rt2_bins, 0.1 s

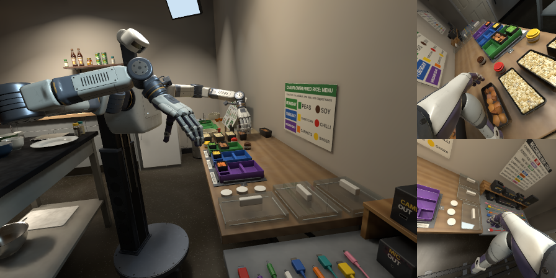R 440 -420 231, 0 0 -100, 98 -18 0, 96, tips 15 -12 123, 21 106 124, 4 106 125, -13 107 122, -28 104 102. L 538 395 63, 0 -2 -100, -28 96 -2, 96, tips 15 21 118, 21 -115 119, 4 -115 120, -13 -116 117, -27 -111 98. Base. Camera 667 -1004 400, -24 93 -27, 97 23 -7

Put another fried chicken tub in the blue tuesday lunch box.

0 128 128 128 128 128 128 0 128 128 128 128 128 128 128 128 128 128 128 128 128 128 128 128 128 123 128 128 128 0 128 128 128 128 128 128 128 128 128 128 128 128 128 128 128 128 128 128
